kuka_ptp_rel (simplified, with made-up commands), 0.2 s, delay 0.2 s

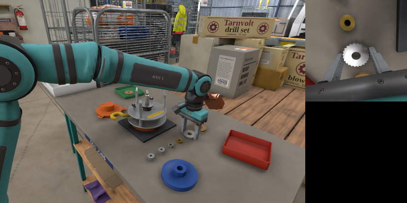R joints 14 17 90 0 73 -13, 795 -177 14, 0 0 -100, 1 100 0, 56. Base. Camera 260 -521 454, 61 66 -43, 74 -67 2

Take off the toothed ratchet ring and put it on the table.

PTP_REL {A1 -0.18, A2 -0.05, A3 0.09, A4 -0.46, A5 -0.16, A6 0.30}
GRIP(75.8)
